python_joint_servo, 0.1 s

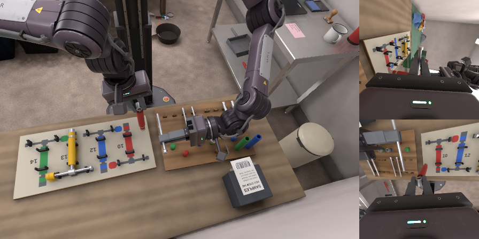R joints 73 32 -78 104 -84 -8 -21, 438 -40 1022, 0 23 -97, -1 -97 -23, 17. L joints 48 33 -64 66 -47 45 113, 541 14 994, -1 -98 -18, 0 -18 98, 7. Torso joints 841. Base. Camera 754 -50 1522, -44 21 -87, 23 97 11
right.servo_j([1.281, 0.564, -1.353, 1.814, -1.462, -0.141, -0.371])
right.gripper.move(0.017)
left.servo_j([0.831, 0.584, -1.118, 1.147, -0.815, 0.786, 1.981])
left.gripper.move(0.007)
torso.move(0.841)
base.move(0.000, 0.000, 0.000)

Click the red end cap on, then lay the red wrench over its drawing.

right.servo_j([1.282, 0.565, -1.352, 1.818, -1.463, -0.140, -0.369])
right.gripper.move(0.000)
left.servo_j([0.800, 0.514, -1.072, 1.076, -0.780, 0.893, 1.968])
left.gripper.move(0.000)
